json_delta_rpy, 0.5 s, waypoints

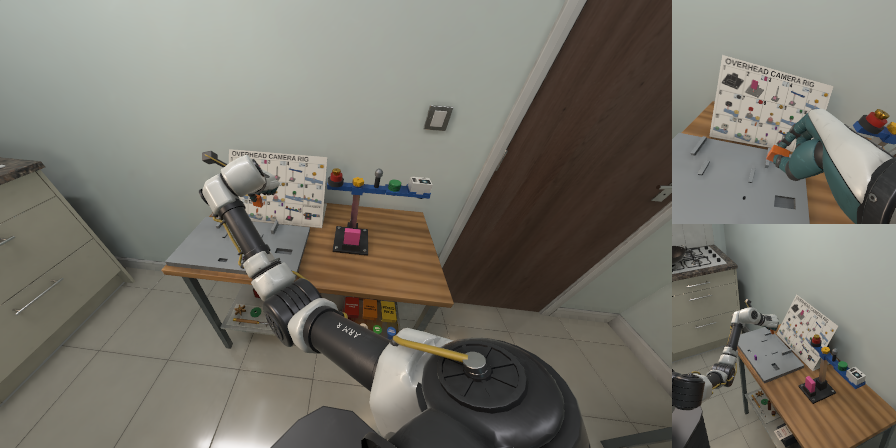R 706 -282 250, 41 6 -91, 51 -85 17, 1, tips 15 35 124, 16 57 125, 7 45 63, -10 43 56, -22 41 51. Base. Head -41 36. Camera 96 -60 645, 56 -53 -63, -66 -75 5

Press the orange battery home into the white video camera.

{"arm": {"position": {"x": -68.2, "y": -162.0, "z": 92.6}, "rotation": {"roll": 5.9, "pitch": -1.0, "yaw": -28.2}, "grip": 0.00, "thumb": {"thumb_x": 4.5, "thumb_y": 29.5, "thumb_z": -13.8}, "index": {"index_x": 5.5, "index_y": -29.4, "index_z": -15.2}, "middle": {"middle_x": 0.0, "middle_y": -0.5, "middle_z": 0.0}, "ring": {"ring_x": -0.1, "ring_y": 0.2, "ring_z": -0.3}, "little": {"little_x": 0.5, "little_y": -0.2, "little_z": 0.6}}, "head": {"pan": 0.1, "tilt": 0.0}}
